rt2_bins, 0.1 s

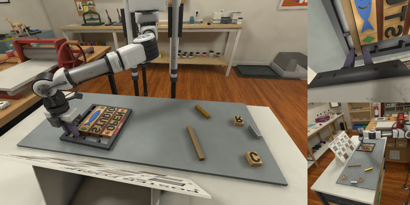R 824 -209 34, 0 0 -100, 8 100 0, 23. Base. Camera 1160 203 469, -79 -16 -59, -17 98 -4

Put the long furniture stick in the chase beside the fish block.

0 128 128 128 128 128 128 184 128 128 128
